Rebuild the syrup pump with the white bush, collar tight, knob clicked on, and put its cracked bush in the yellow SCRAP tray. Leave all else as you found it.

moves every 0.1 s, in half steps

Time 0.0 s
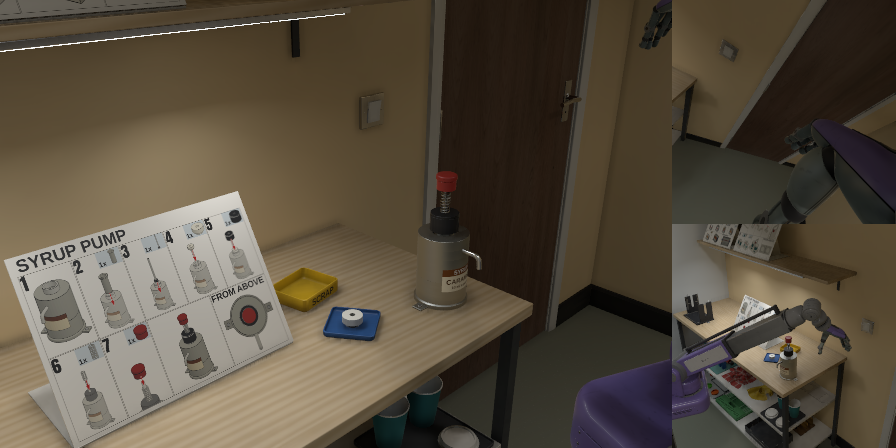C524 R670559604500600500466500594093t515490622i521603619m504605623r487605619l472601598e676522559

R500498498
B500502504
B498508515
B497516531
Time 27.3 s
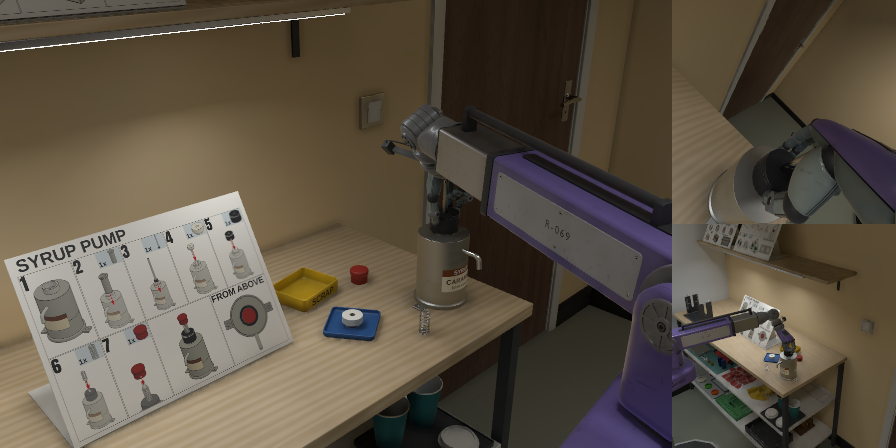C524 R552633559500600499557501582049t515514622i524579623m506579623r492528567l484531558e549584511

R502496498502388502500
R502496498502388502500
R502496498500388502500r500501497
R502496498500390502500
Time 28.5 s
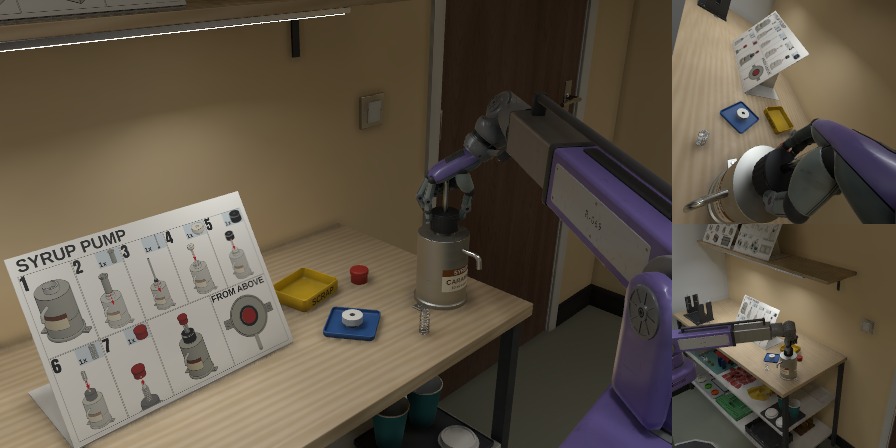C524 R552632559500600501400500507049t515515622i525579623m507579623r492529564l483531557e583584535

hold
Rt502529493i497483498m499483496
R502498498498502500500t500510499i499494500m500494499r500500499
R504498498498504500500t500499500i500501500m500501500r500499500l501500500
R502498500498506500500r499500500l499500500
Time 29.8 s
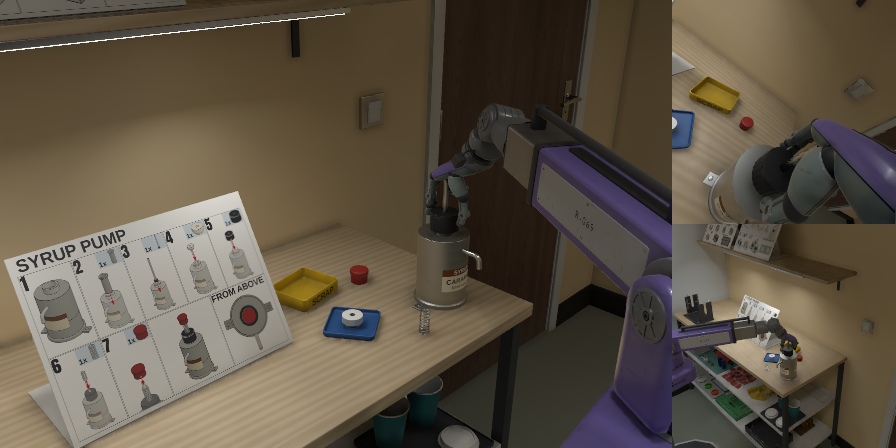C524 R552633559500600499451501587066t515507623i524589623m506589623r492530573l482531564e574584512

R498498498502618498500i500498500m500498500r500501503l500501506
R500496500502618498500r500501503l500501502
R500496500502620498500t500501499l500501502
R500498500502618498500l500501502
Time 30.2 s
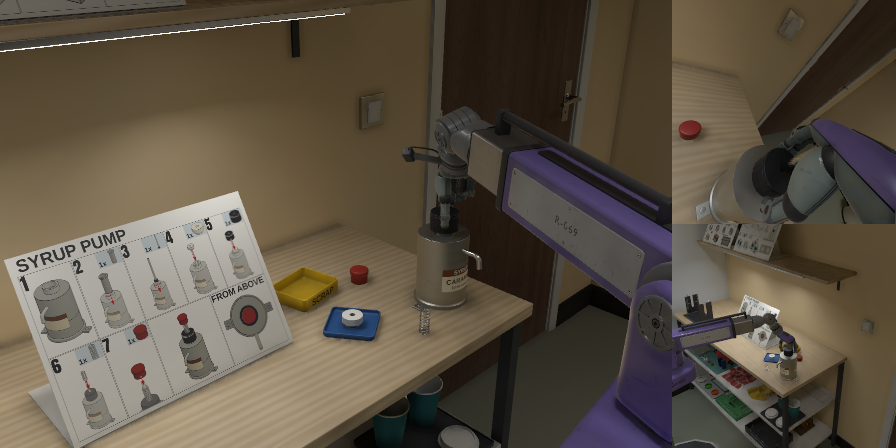C524 R552633558499600499530501595064t515508622i524587623m506587623r492531577l482532568e557584508

R500498500500618498500
R500498500500620498500
R500498500498618498500l500500501
R500498500498618496500
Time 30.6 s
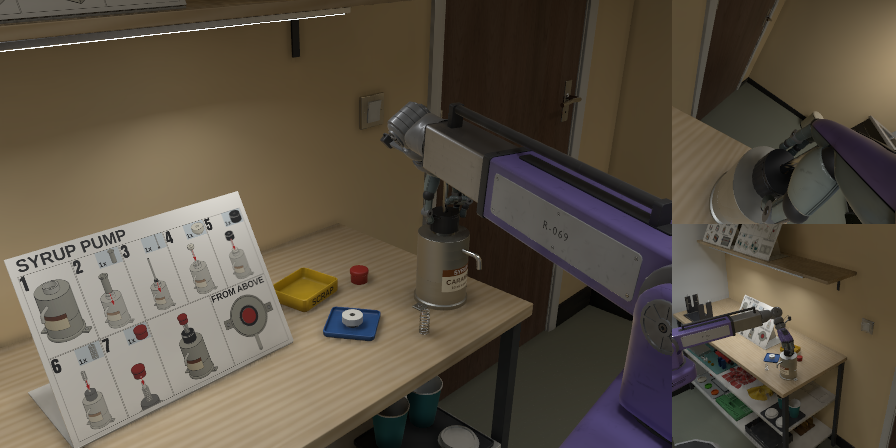C524 R552633559498600501585501553063t515509622i524587623m506587623r492531578l482532570e540584520

R500498500496618498500
R500500500498612498500
R502500500498574498500
hold
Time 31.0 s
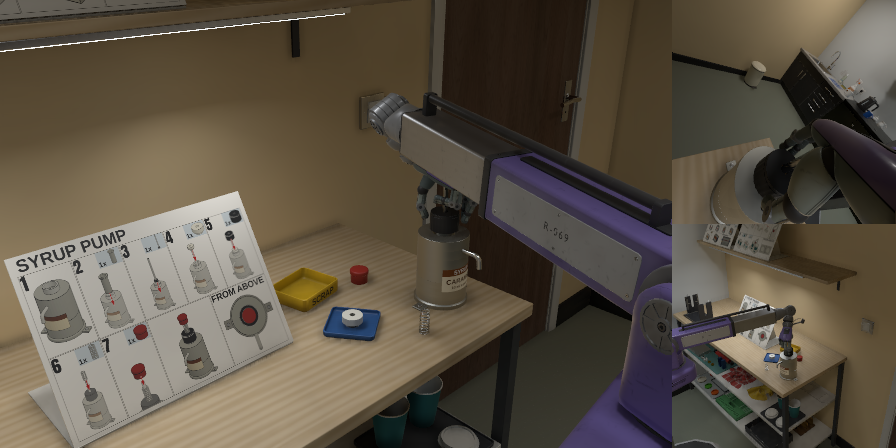C524 R552633559500600501597500477063t515509622i524587623m506587623r492531578l482532570e535584538

R502498498498508500500
hold
hold
hold
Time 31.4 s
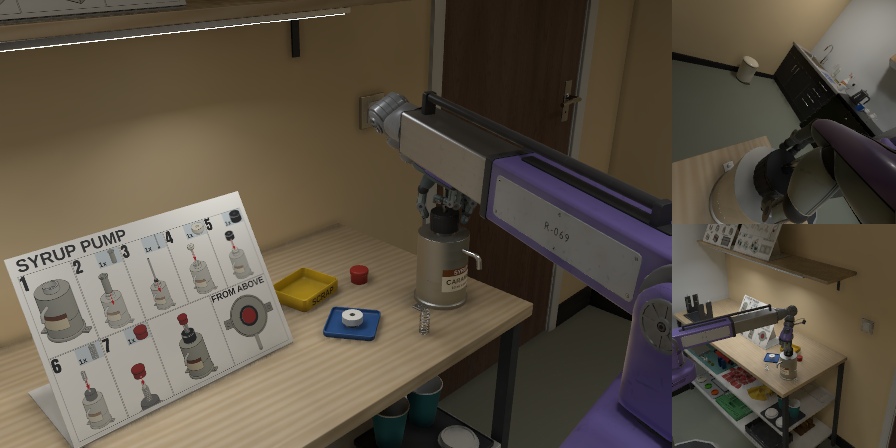C524 R552633559500600501596500473063t515509622i524587623m506587623r492531578l482532570e535584539

R500498498498498500500t500502500i500496500m500496499
Rt500503500i500495500m500495499
R500496498500496500500i500495500m500495500
Rt500503500i500495500m500495500
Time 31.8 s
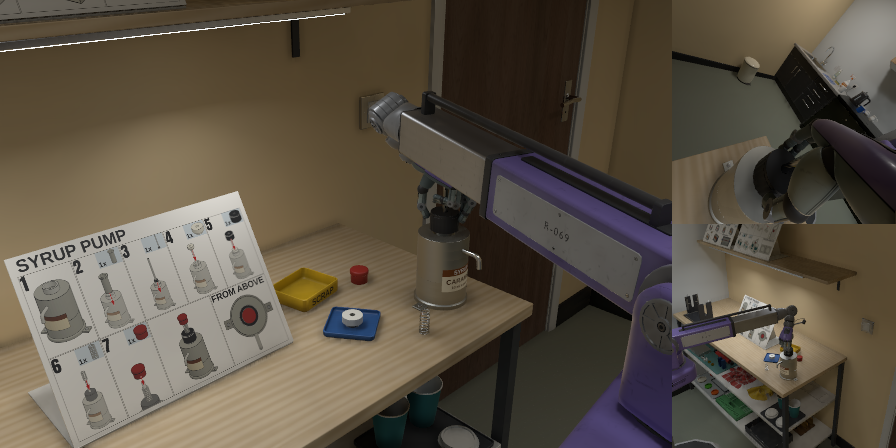C524 R552633559500600500597500475056t515511622i524582623m506582623r492531578l482532570e534584539

R502498498500496500500t500503500i500495500m500496500
R502498498500492500500t500503500i500499500m500501500
R502498498500482500500t501512499i499494500m500494499r500500498l501500499
R500498498500466500500t502527494i498486499m500486497r500499496l501499497
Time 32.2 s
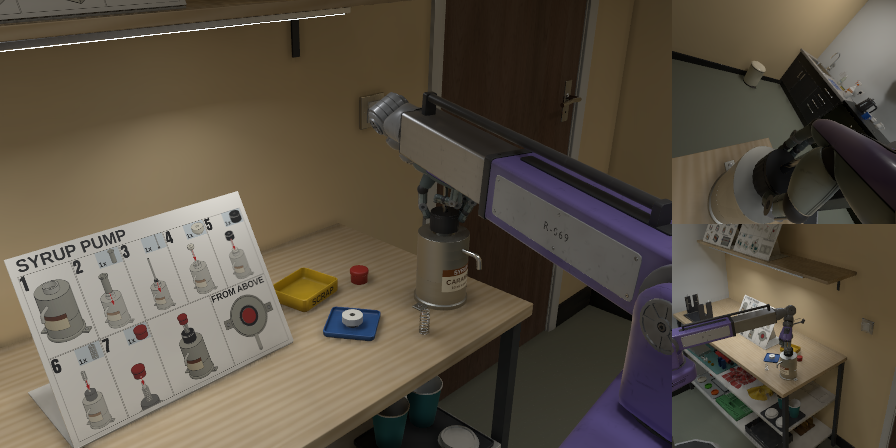C524 R552632559500600500598500481053t515513622i524580623m506581623r492531578l482532570e535584537

R502498498500436500500t503538488i498479497m500479494l502499496
R502498498500406500500r500499496l502499496
R502498498502388500500t503538487i498478496m499478494r500499496l502500496
R502498498502384500500r500499496l501499496
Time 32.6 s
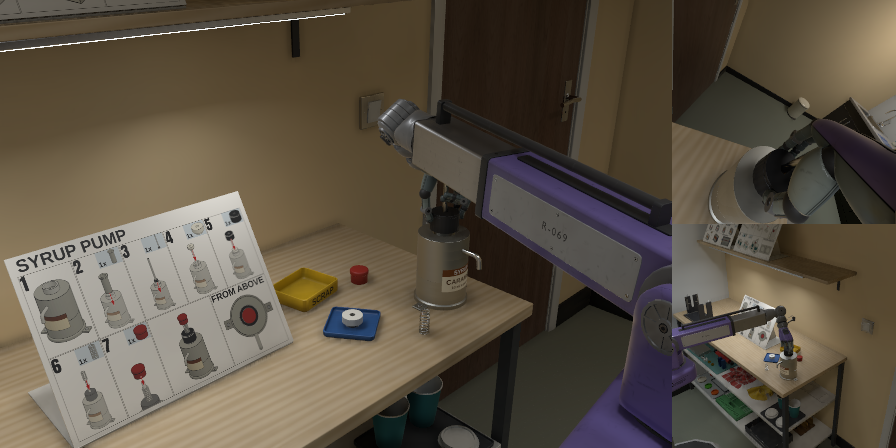C524 R552632559500600499589500545050t516515622i524579623m506580623r492530573l484531564e538584523

R502496498502384500500t502538487r500499496l501499496
R502496498502382500500m500479494r500499496l500499496
R502496498502382502500r500499496
R504496498502384502500r500499496
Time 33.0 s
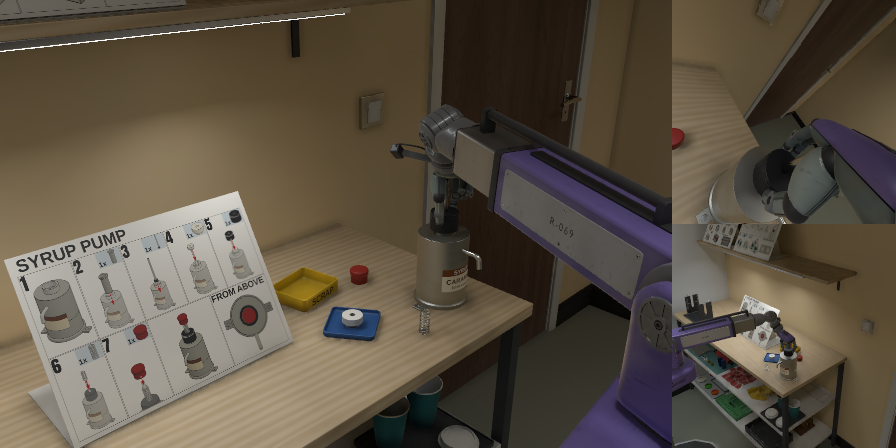C524 R552632559500600499529501596050t516515622i523579623m506579623r492529569l483530559e554584509

R504496498502384502500r500499496l500501499
R504496498502384502500
R504496498502384502500
R504496498502384502500t501538487r500500497l501501499
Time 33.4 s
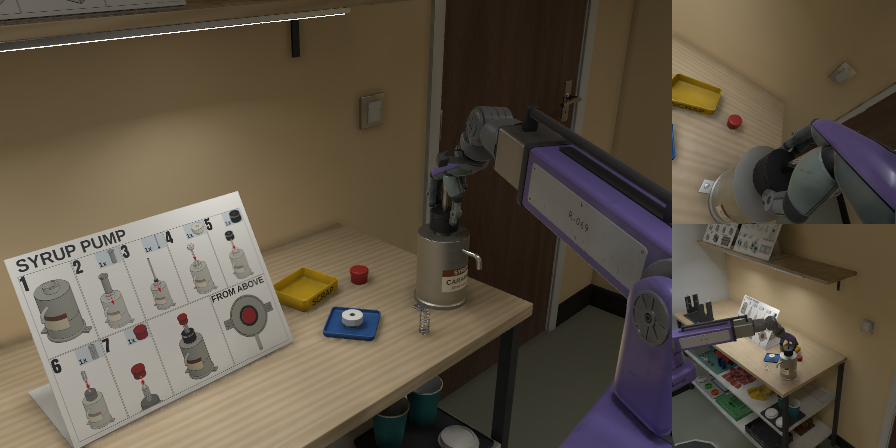C524 R552632558501600500453501588050t516515622i524579623m506580623r492528566l483531558e571584510

R504496500500384502500
R504494500500384502500
R504494500498384504500
R502494500498390504500
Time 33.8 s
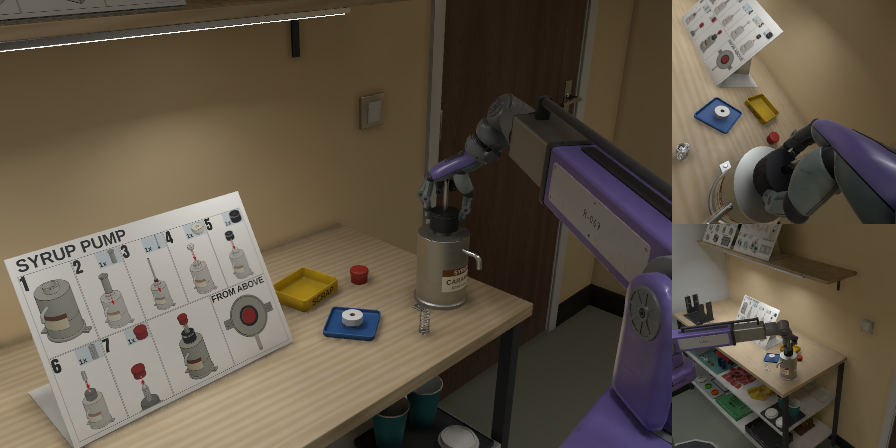C524 R552632558501600500404501528050t515515622i524579623m506580623r492528565l484531557e582583526

R504494502498426502500
R502494500500468502500
hold
hold
R502496500t500529492i499483498m500483496r500501499
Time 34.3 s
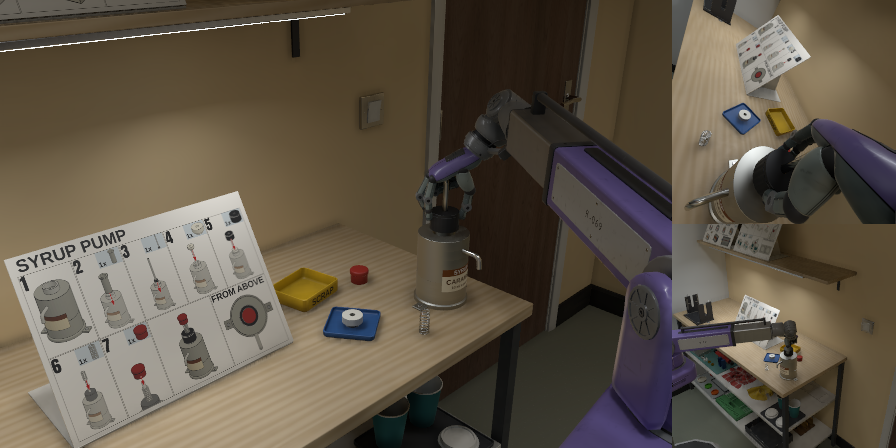C524 R552632558500600500400500506050t516515622i524579623m506580623r492528565l484531557e583583535

R502498500500502500500t500510498i500494500m500494499r500500499
R502498500500504500500t500499500i500501500m500501500r500499500
R502500500500508502500r500499500
R502500500500514502500t500499500i499500500
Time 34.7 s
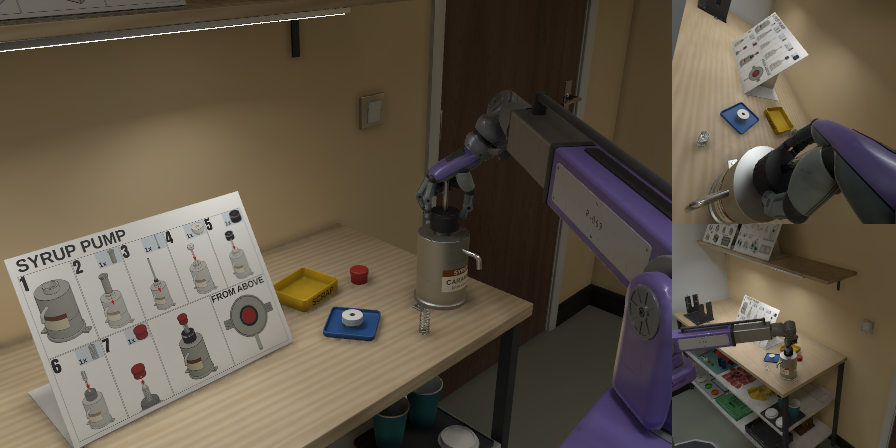C524 R552632559500600500400500509054t516513622i524582623m506582623r493527565l484531557e583583535

R502500500500526500500t500499500i499500500m499500500
R500498500498560500500t500497500i499502500m500502500
R500498498500594500500t500494500i500506500m500506500r500500502l500499503
R500498496500614500500i500507500m500506500r499503507l499500505
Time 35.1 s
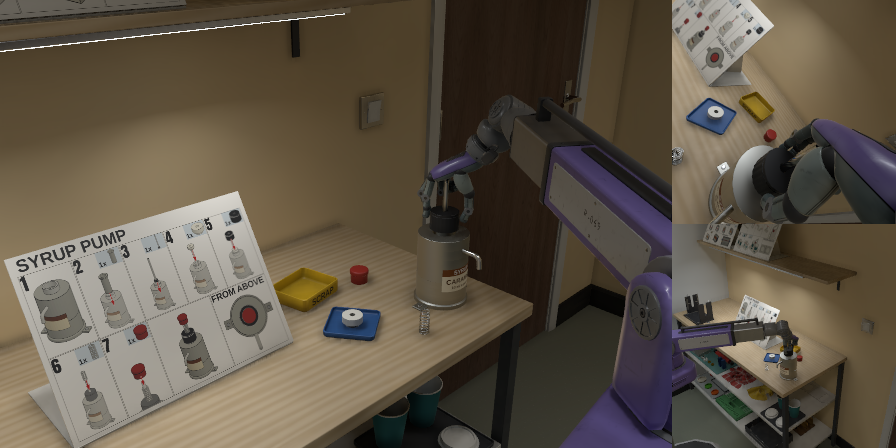C524 R552632559500600499415501553062t515509622i524586623m506586623r493527567l484531558e582584525

R500498496502618500500t500498500i500504500m500503500r499502507l499501510
R500498498502620500500i500499500r499501505l499501508
R500496498502618498500m501499500r500501503l500500504
R500496500502618498500t500501500r500501503l500501502
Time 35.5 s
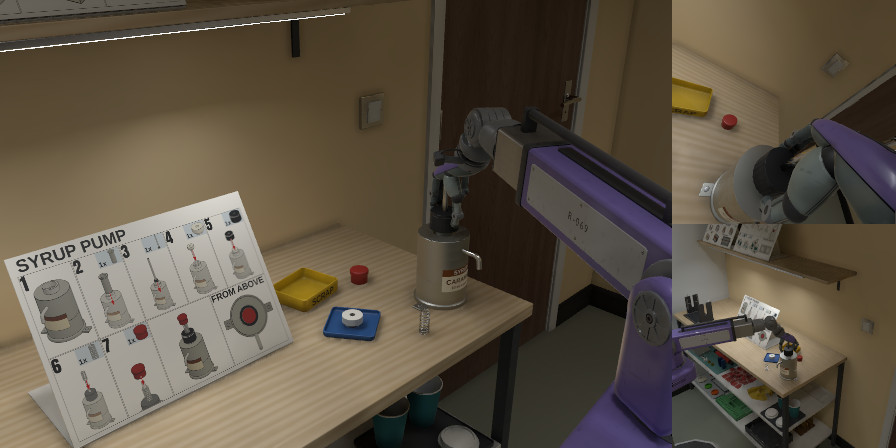C524 R552632558499600498480501598064t515508622i524587623m506587623r492530574l482531566e571584509

R498498500502618498500r500501503l500501502
R498498500502618498500l500501502
R500498500502618496500r499501502l500501502
R500498500500618496500l500500503
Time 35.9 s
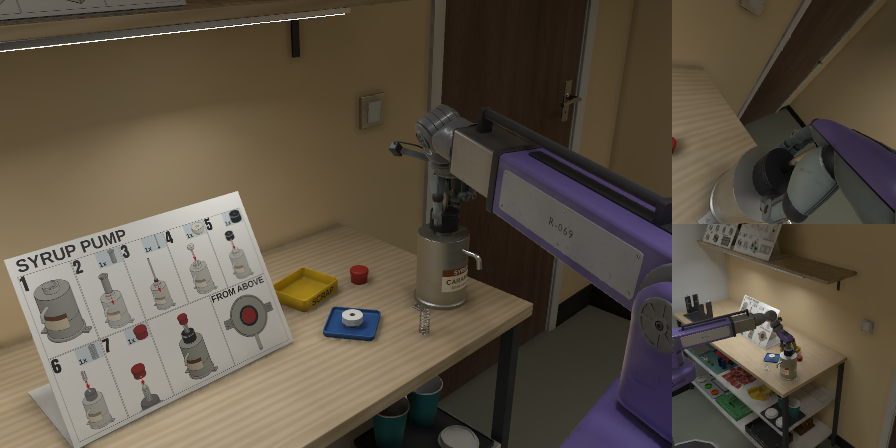C524 R552632559499600500557501582063t515508622i524587623m507587623r491531577l482533568e552584509

R500498500500618496500l500500503
R500498500498618498500l500500501
R500498500498620498500l500500501
R502498500498620498500
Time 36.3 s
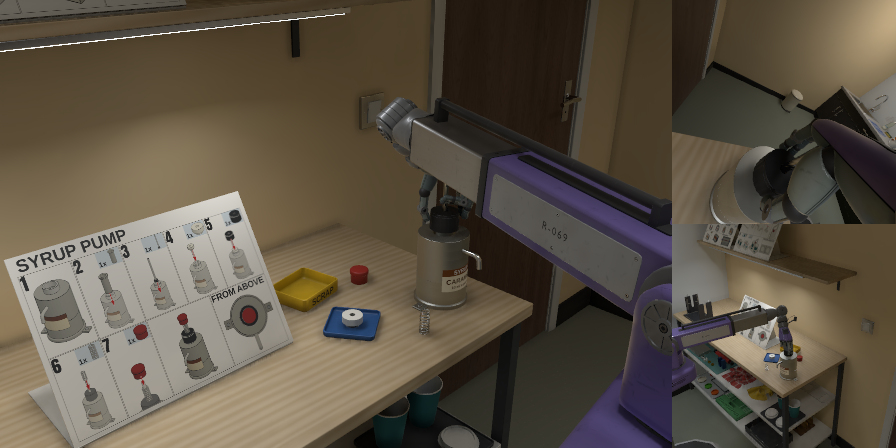C524 R552632559499600501599501516063t515509622i524587623m507587623r491531578l482532570e538583525

R502498500498610498500
R502500500498574498500
hold
R502498498498506500500
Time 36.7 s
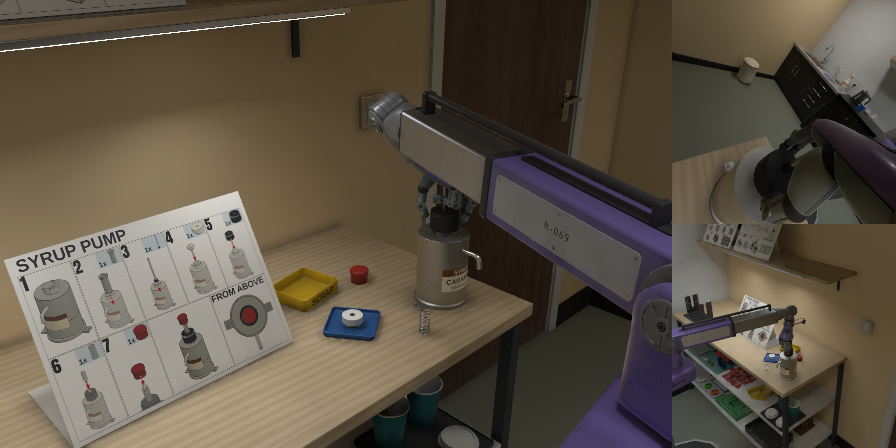C524 R552632559500600501596500474063t515509622i524587623m507587623r491531578l482532570e535584539

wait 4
R500498498
hold
hold
hold
Rt500503500i500496500m500496500
R502498498500498500500t500505500i500495500m500495500
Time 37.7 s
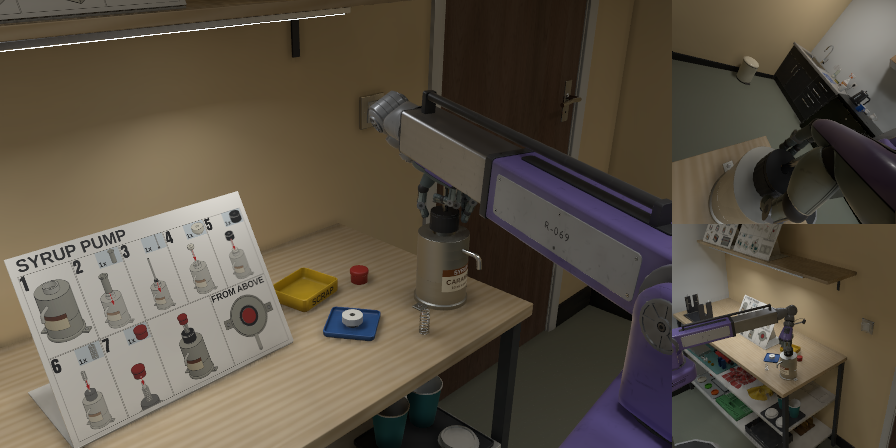C524 R552632559500600500596500474062t515509622i524586623m507586623r491531578l482532570e535583539

R500496498i500495500m500495500
R500496498500496500500i500495500m500495500
R500498498500494500500t499497500i500495500m500495500
R502498498500492500500t500504499i500497500m500496499
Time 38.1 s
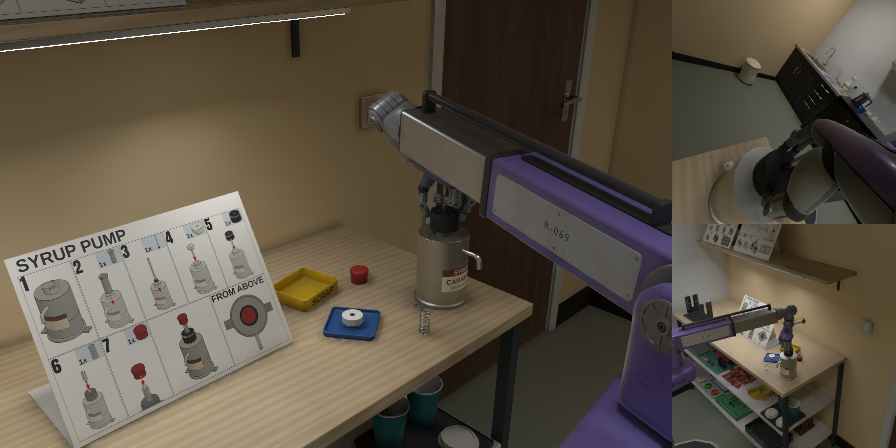C524 R552632559500600500597500476054t516512622i524581623m507581623r491531578l482532570e535583538

R500498498500484500500t501520496i499490499m499489497r501499496l501500498
R500498500500468500500t503534491i498482498m499483495l502499496
R500498498500434500500t503537488i498480497m499480494r500499496
R502496498500406500500t503538488i498477497m500478494r500499496l501499496
